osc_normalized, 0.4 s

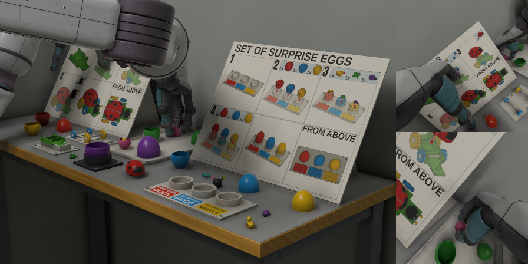R 826 47 27, 0 1 -100, 90 43 0, 32, tips 22 32 153, 33 84 154, 9 84 155. L 673 304 181, 0 0 -100, -100 0 0, 119, tips 21 13 152, 30 -130 154, 6 -130 154. Camera -27 -1413 464, 52 82 -26, 84 -54 -1

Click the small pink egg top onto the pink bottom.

[0.000, 0.000, 0.000, 0.000, 0.000, 0.000, 0.66, 0.001, 0.040, -0.001, -0.003, -0.032, 0.000, 0.000, -0.051, -0.006, 0.000, 0.000, 0.000, 0.000, 0.000, 0.000, -1.00, 0.000, 0.000, 0.000, 0.000, 0.000, 0.000, 0.000, 0.000, 0.000]
